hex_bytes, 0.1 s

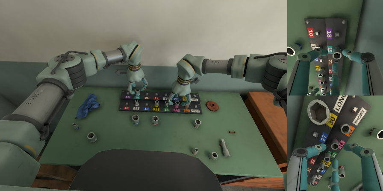R 182 570 429, 0 100 0, -8 0 -100, 52, tips 0 -35 146, 29 17 146, -29 17 146. L -43 560 508, 1 100 -2, -46 3 89, 45, tips 0 31 146, 27 -15 146, -26 -15 146. Base. Camera 647, 0 78 63, 100 0 0

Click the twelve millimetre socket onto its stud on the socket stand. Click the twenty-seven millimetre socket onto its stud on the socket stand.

7128918018017FF8E484A80080080080080080080080080091E7ED80E7FD8017CBA67800800800800800800800800800800800800
